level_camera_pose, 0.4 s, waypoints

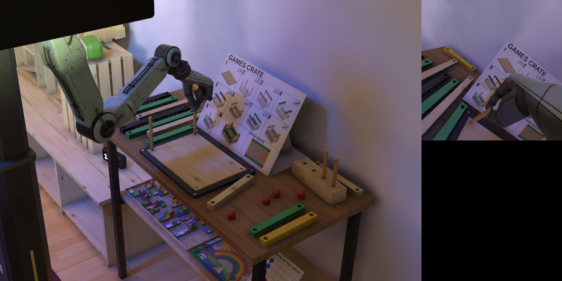R -48 1150 2128, 1 100 0, 81 0 58, 0, tips 13 48 149, 26 65 151, 8 54 85, -14 51 75. Base. Camera 1289, 0 52 85, 100 0 0
R488788782501600500581500558000t500500500i500500500m500500500r500500500 B500500500

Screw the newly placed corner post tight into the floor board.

R488787782500600500581500559000t510504498i497495498r500500499
